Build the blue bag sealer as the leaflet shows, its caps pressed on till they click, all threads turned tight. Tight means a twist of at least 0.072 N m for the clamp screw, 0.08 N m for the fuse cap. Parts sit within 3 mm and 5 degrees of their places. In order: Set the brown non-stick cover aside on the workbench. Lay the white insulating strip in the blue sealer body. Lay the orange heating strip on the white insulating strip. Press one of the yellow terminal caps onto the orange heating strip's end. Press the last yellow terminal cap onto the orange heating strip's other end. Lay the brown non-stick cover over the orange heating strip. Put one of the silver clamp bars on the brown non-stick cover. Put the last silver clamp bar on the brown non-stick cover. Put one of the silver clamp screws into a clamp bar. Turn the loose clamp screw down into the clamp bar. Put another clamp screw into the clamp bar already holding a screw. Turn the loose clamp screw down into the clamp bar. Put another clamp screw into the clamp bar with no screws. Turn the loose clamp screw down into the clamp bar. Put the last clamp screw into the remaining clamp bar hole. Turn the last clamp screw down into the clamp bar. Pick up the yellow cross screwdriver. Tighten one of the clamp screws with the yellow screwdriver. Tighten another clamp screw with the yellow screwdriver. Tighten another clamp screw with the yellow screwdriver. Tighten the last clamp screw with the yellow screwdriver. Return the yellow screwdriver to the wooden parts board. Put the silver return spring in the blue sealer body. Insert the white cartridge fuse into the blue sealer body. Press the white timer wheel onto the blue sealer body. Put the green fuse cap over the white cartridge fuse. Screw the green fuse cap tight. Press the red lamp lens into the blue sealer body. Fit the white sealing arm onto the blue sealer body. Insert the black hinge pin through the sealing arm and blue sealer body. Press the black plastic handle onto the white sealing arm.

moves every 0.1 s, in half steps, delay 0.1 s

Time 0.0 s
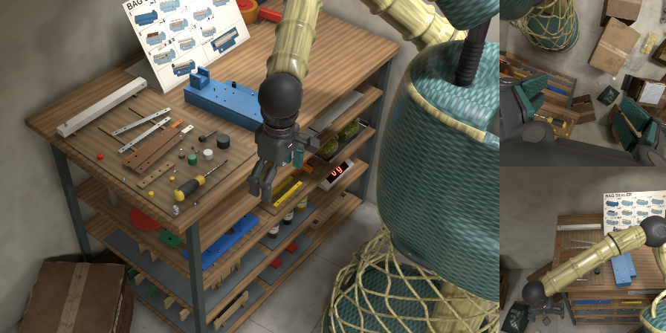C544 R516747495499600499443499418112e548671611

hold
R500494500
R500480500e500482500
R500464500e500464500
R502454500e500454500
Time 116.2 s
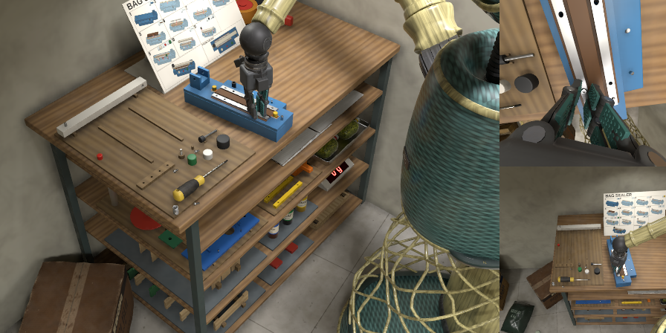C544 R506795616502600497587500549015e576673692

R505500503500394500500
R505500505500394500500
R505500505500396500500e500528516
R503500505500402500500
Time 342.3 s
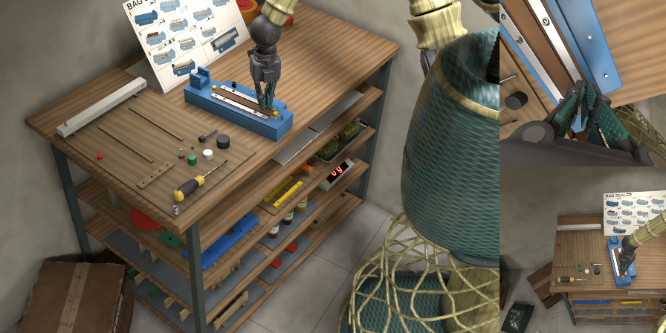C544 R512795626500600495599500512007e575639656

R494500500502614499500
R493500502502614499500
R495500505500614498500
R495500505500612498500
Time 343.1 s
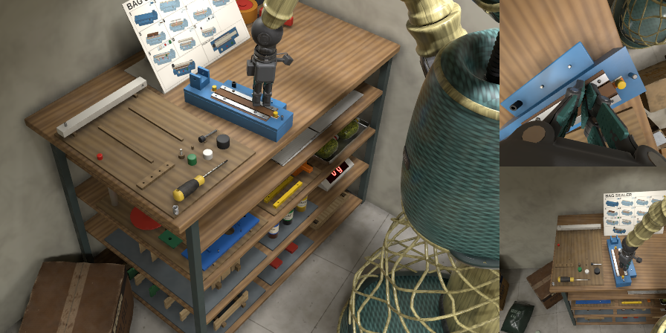C544 R510796627495600500499499400007e564629617

R502500507502612499500
R505500505502612499500
R507500506500612498500
R507500504500614498500
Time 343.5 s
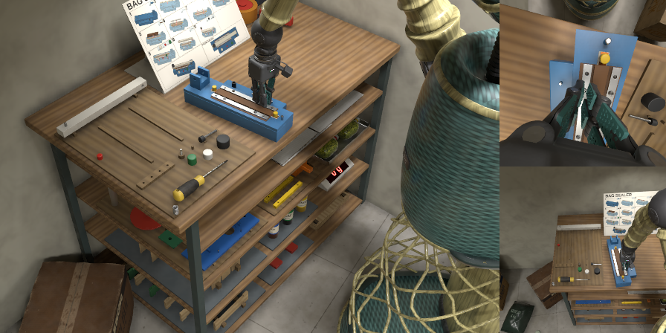C544 R510796628497600503424500435007e558630599

R508500502502612499500
R508500500502600499500
R506500500502584499500
R504500499500560498500
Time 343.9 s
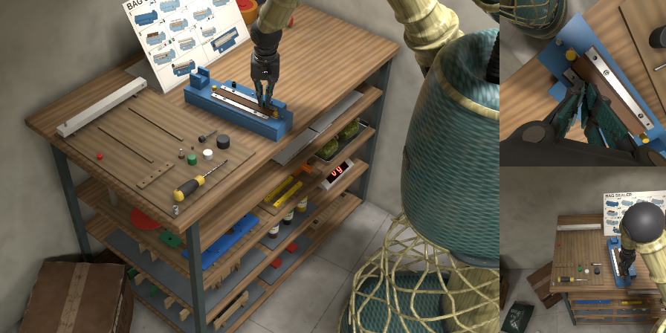C544 R512796629501600504402500518007e551636575

R504500501500538498500
R502500500500518498500
hold
hold
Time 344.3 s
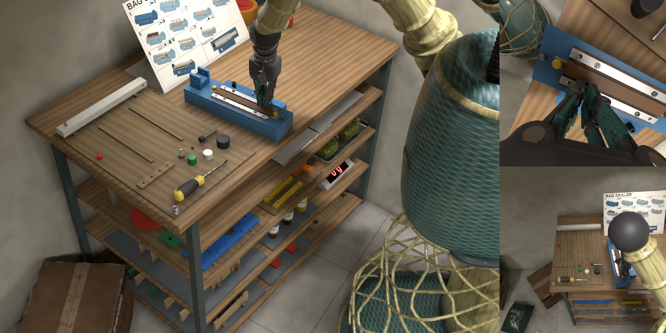C544 R513796629503600504409501542007e549639570

R502500500500500500510
R502500500502500500508
hold
hold
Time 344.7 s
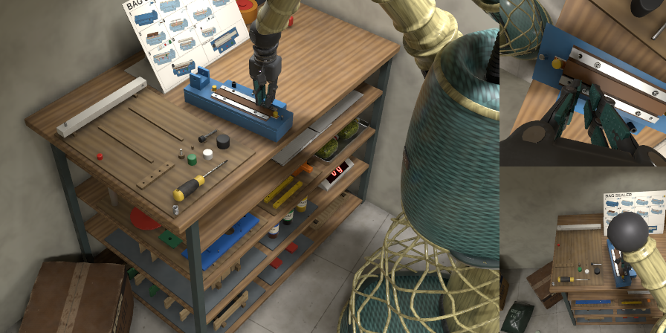C544 R513796629503600504409501542017e549639570

R500500500500498500500
R498498500500488500500
R498498500500474500500
R498498501500450500500
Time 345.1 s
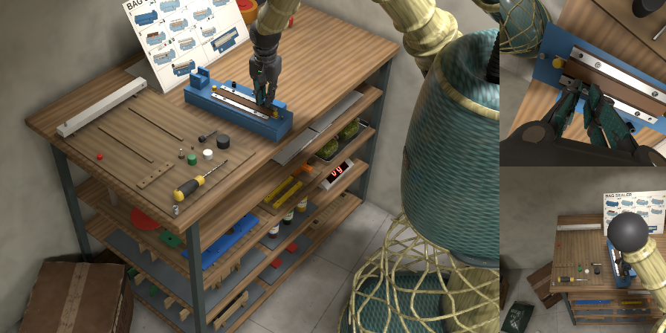C544 R512796629503600505407501536015e550638572

R496500501500426500500
R494500500498406500500
R492500498498392500500
R493500496500386502500
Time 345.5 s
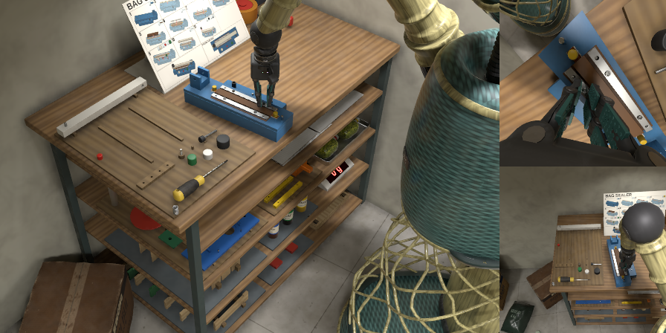C544 R511796629500600505402501478015e555632589

R493498496500386502500
R493498494500388500500
R494500492500388500500
R498500491500386502500
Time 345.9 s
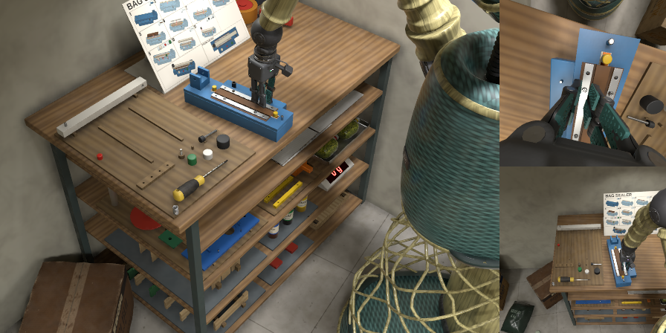C544 R510796628496600503452500412015e561629608

R500498492500386502500
R502498492500388500500
R502500492500388500500
R502500490500388500500
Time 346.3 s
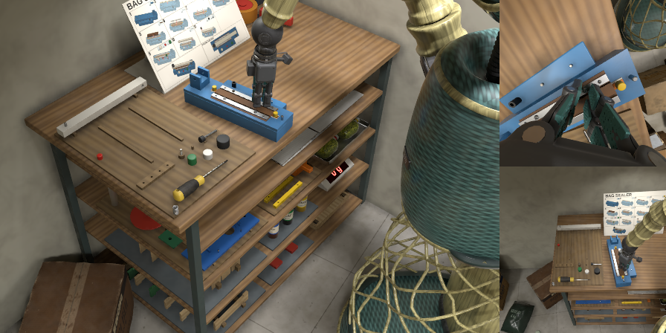C544 R510795627496600498534500406015e567630627

R506500493500386502500
R507500496500386502500
R507500496500388500500
R507500498500388500500
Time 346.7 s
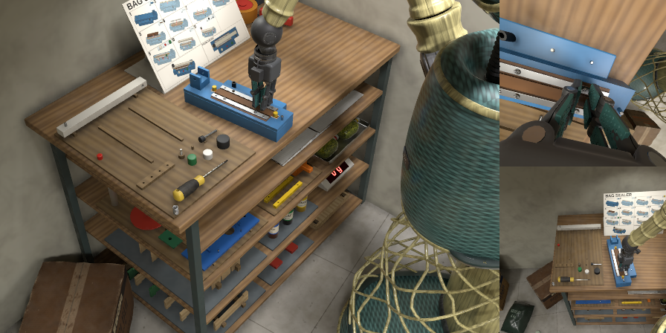C544 R510795625497600496589500454015e571633642

R509500498500386500500
R510500501500386500500
R508500502500388500500
R507500504500388500500
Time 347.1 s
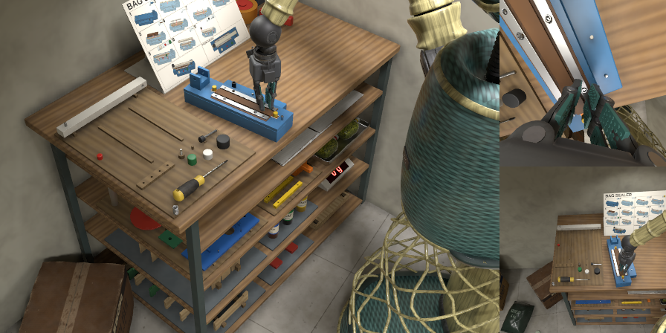C544 R512795626502600496589500546015e578645667

R507500506500388502500
R505500505500398502500
R503500505500414500500
R501500502500440498500
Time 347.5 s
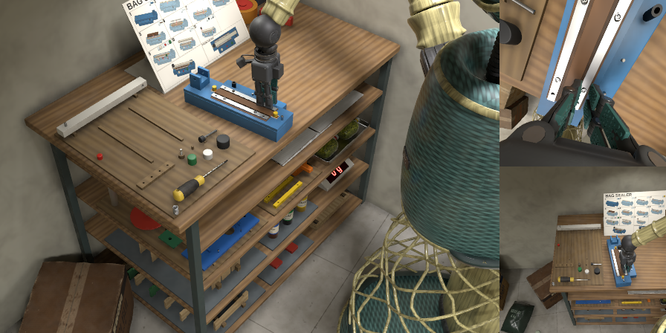C544 R513795627504600499538500592015e581654679

R500500500500464500500
R500500500500482500500
hold
hold
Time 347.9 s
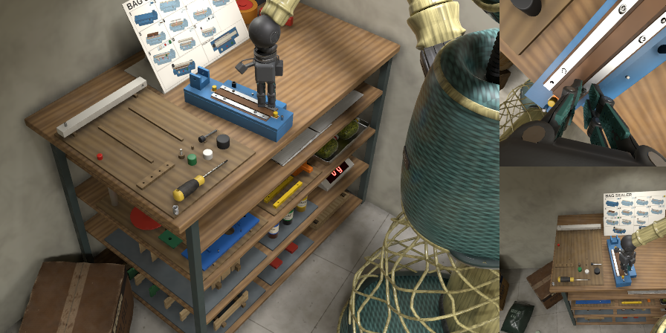C544 R513795628504600500507499600015e582658683

hold
hold
R500500498500500500485
hold
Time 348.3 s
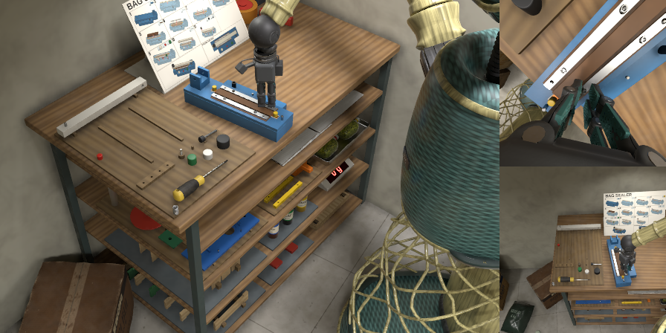C544 R513795628505600500507499600015e582658683

hold
R500498500
R500498500500502500500
R500498498500512500500
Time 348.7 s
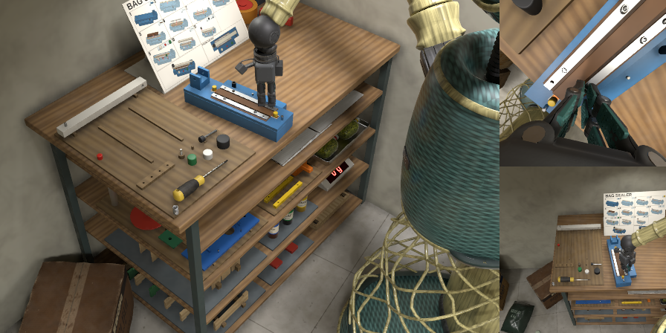C544 R513795628505600500507500600007e582658683

R500498498500526500500
R501498496500550500500
R500498494500574500500
R498498493500594498500e485456445
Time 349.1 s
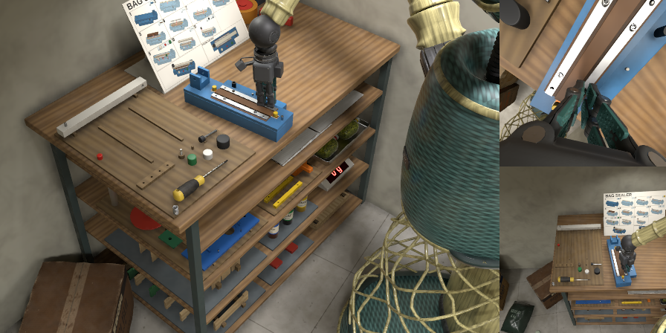C544 R513795627504600498541500591007e581653678

R496498493502608499500
R496498493502614499500e477446420
R493498494502614499500
R493498496500614498500
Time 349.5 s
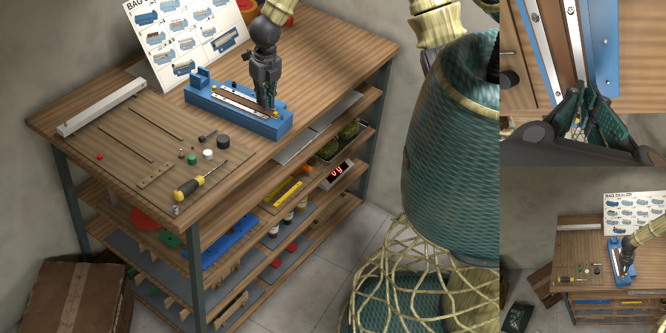C544 R512796626502600496591500542007e578645666

R492498498500614500500
R492498500500614498500
R493498502500614498500
R493498502502612499500
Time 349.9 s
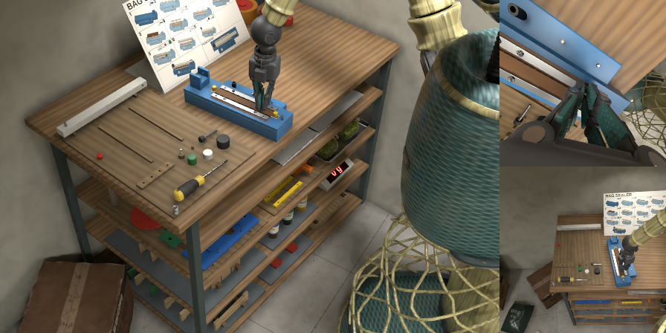C544 R511796626498600494592500460007e572635648

R495498505502612499500
R497498505502612499500
R499498506500614498500
R500498506500614498500
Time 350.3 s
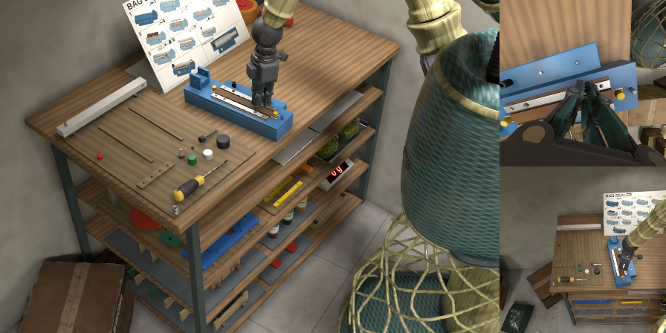C544 R509796627495600498521499402007e565630623

R500498506502612499500
R502498507502612499500
R505498505500612498500
R507498506500614498500
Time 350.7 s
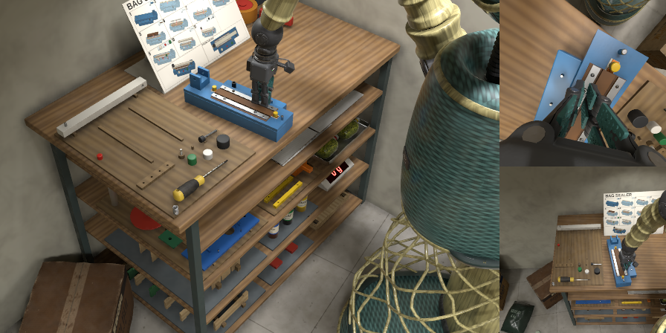C544 R510796628496600502441499420007e560630605

R507498504500614498500
R508498502502612499500
R508498500502610499500
R508498500500600498500
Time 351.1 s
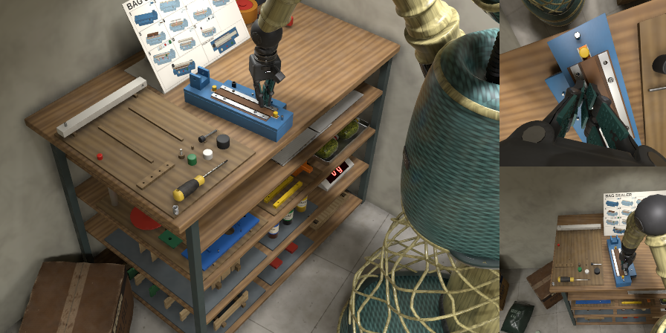C544 R511796629499600504402500481007e555632591

R507498498500586498500
R504498499500560498500
R502498499500536498500
R502498499500518500500
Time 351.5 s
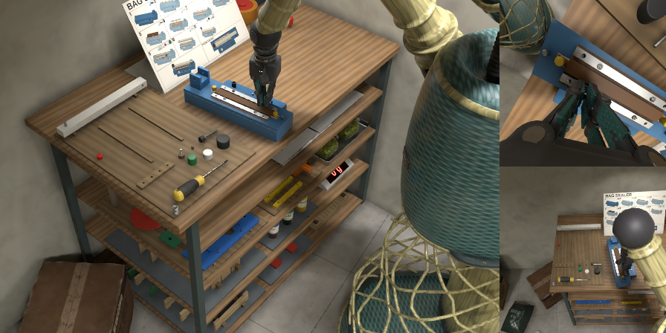C544 R513796629502600504407501536007e550637574

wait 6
R500496498
hold
hold
R500496498500500500510
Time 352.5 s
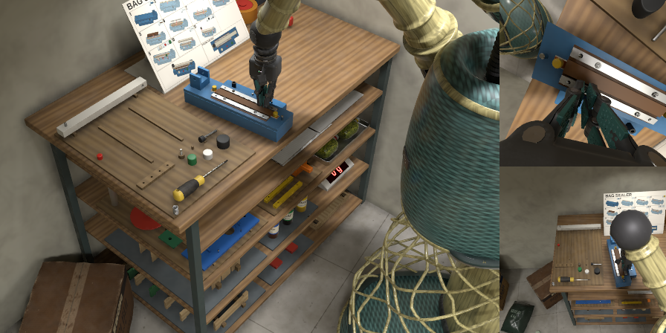C544 R513796629503600504408501540007e550638572

R500496498500500500507
hold
hold
hold
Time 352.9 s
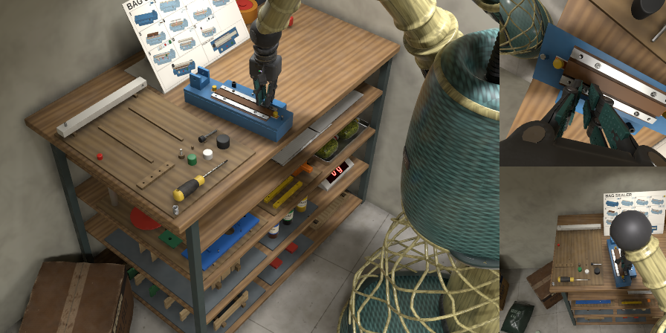C544 R513796629502600504408501540014e550638572

hold
hold
R500478498500498500530
R499460498500496500500
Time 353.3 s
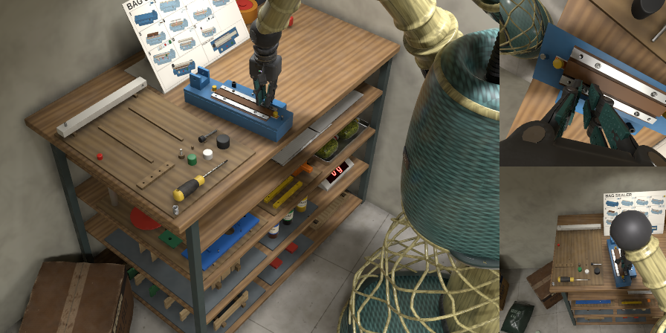C544 R513796629503600504408501540014e550638572

R491458485496486501500
R482470473491474504500
R470488455483456504500
R459496440476438504500
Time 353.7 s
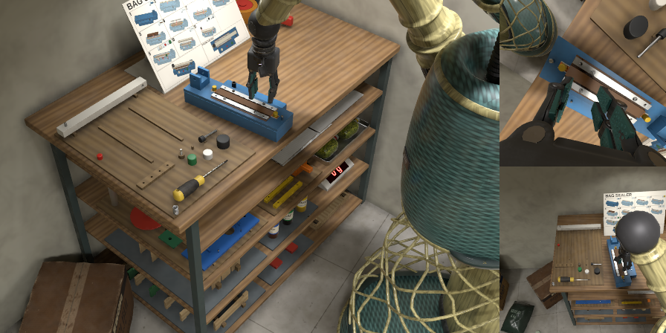C544 R509788623501600498402501521044e558632575

R451498426470428503500e505488594
R448498419469422498500
R446500418468418494500
R446500418469418490500
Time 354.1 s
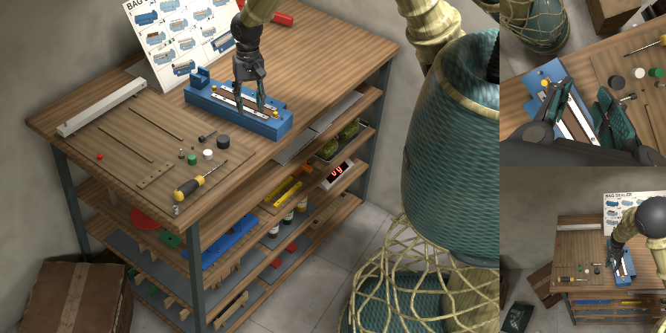C544 R500788608507598481404502472044e557631588

R448498421471420484500
R450498419474420481500
R450500419477420478500
R450500421480420474500e422570476
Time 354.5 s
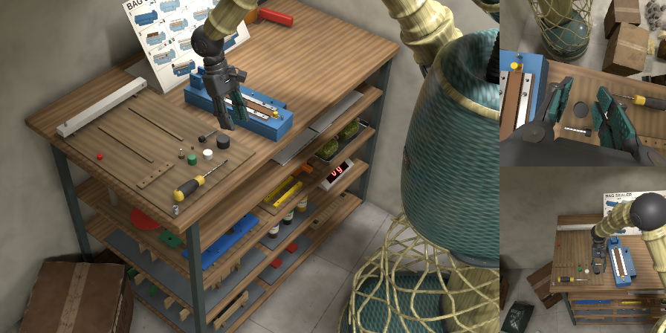C544 R489787591534590474437501423044e546639597

R447500423485420471500
R448500421491418471500
R450500421495418470500
R449500423500420469500
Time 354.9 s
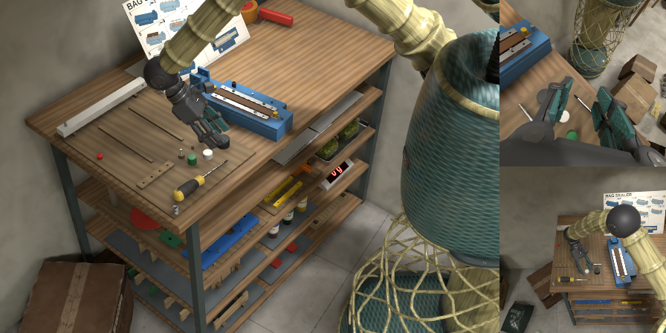C544 R478787575562578496492501400044e530655588

R449500423506420468500
R449500423510420469500
R453500426513424474500
R455502433514430477500e481574419
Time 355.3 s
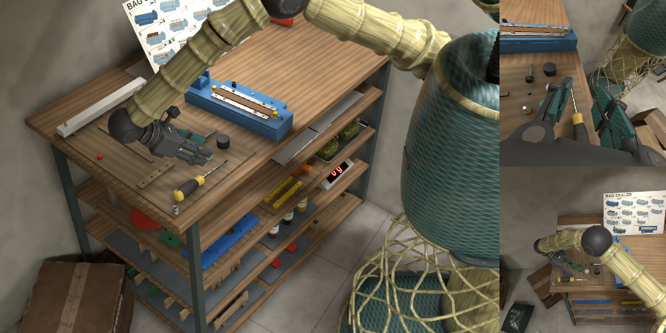C544 R467786559568562539549501413044e519674567

R465514450515446483500e485564445
R475530467511464490500
R488542482505480495500
R498542493502492499500
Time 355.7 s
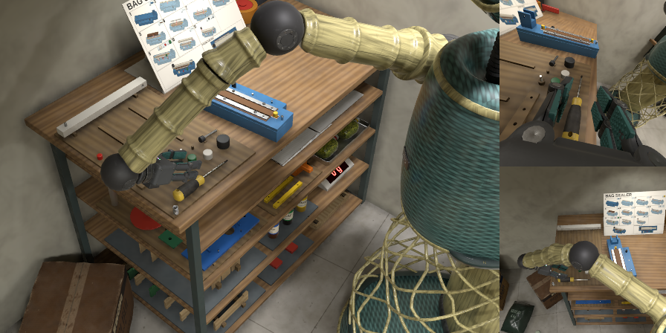C544 R460790549556551566576500435044e516687553

R500528500
hold
hold
hold
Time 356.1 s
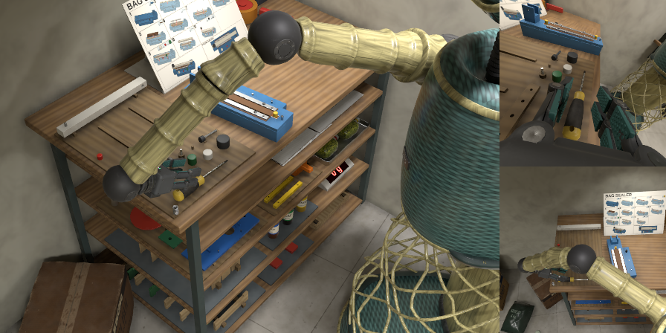C544 R460795548555550567577500436044e515692551

R502510500
R501520502
R501530502
R501534502e485522517
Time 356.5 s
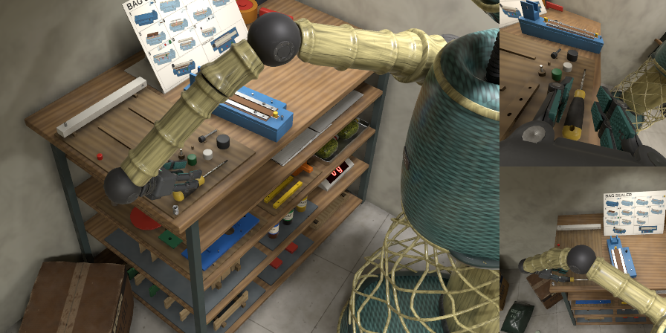C544 R461799549555550567577500436044e514694551

R502534500e480526532
R501530502e484522523
R502522500e490518506
R502514499e496510501
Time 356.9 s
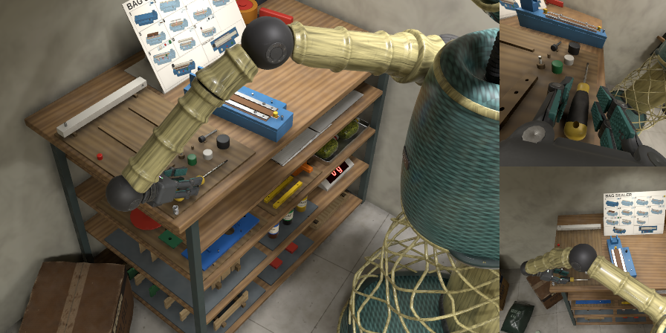C544 R461805549555550567577500436044e511699555

R500506498
hold
R500500500500500500460
R500500500502500500460
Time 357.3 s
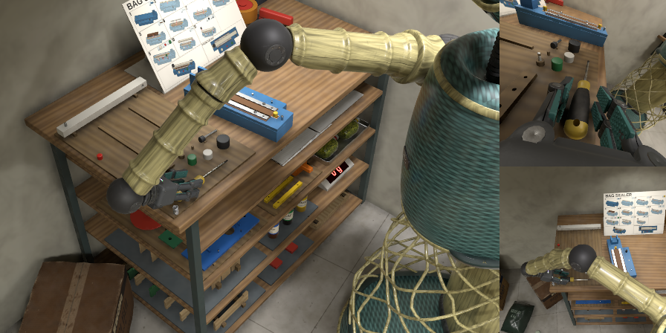C544 R461806549555550567577500436044e511700555

R500500500500500500460
hold
hold
hold
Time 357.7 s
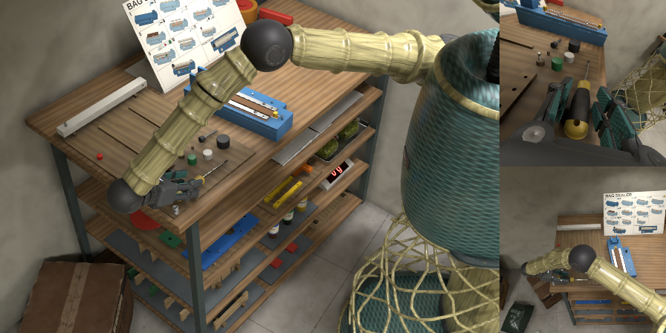C544 R461806549555550567577500436038e511700555

R500498500500500500461
hold
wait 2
R500496498
R500488498e500490500
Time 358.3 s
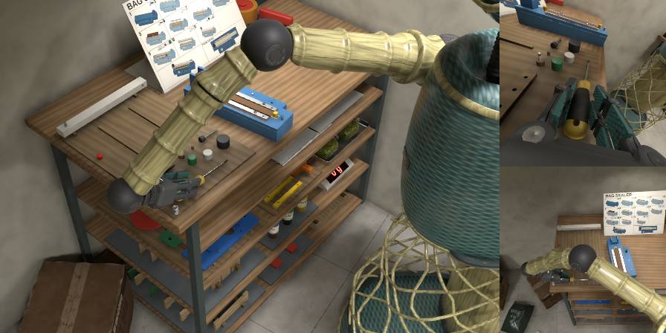C544 R461806549555550567577500436032e511700555

R502476500e500478500
R502464500e500466500
R500454500e502458500
R500452500e500456500
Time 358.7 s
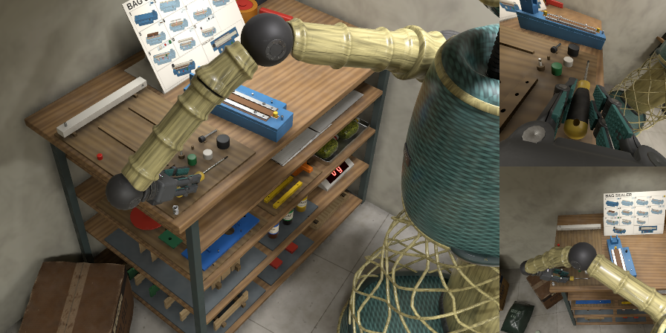C544 R461802549555550567577500436032e511695555

R500456500e500458500
R500458500e500460498
R500462498e500464498
R502464499e500466500
